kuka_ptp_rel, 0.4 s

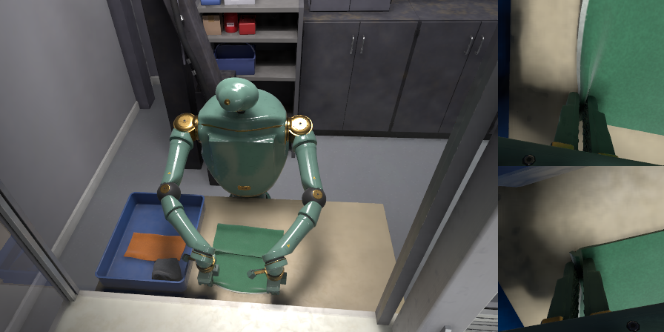R joints 80 10 -84 52 104 -98 -15, 596 -95 15, -1 1 -100, -100 4 1, 7. L joints 77 16 -76 52 100 -99 -27, 615 157 15, 1 -1 -100, -100 5 -1, 6. Torso joints 295. Base. Camera 1317 177 1334, -72 -9 -68, -9 100 -4

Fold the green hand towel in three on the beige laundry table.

R: PTP_REL {A1 -0.18, A2 1.38, A3 -0.39, A4 3.38, A5 -0.11, A6 -0.20, A7 2.14}
R: GRIP(7.6)
L: PTP_REL {A1 -0.48, A2 1.64, A3 -0.23, A4 3.68, A5 0.07, A6 -0.33, A7 2.11}
L: GRIP(7.3)
